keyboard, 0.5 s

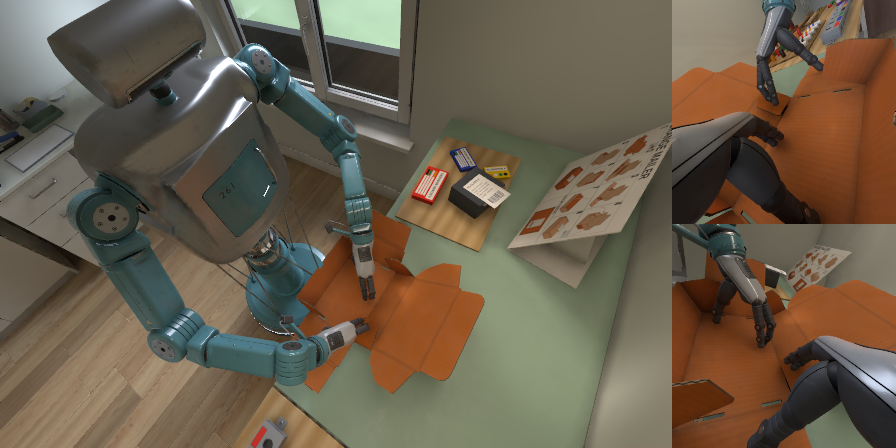R -108 836 198, -8 94 33, 97 0 25, 96, tips 15 -12 123, 21 106 124, 4 106 125. L -50 862 348, -12 99 -7, -25 4 97, 96, tips 15 11 122, 21 -106 124, 4 -107 125. Base. Camera 1638, -12 84 53, 99 15 0

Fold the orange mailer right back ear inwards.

R> a38 r29 s32 i11 e16 j5 middle 0 1 1 L> thumb 1 1 0
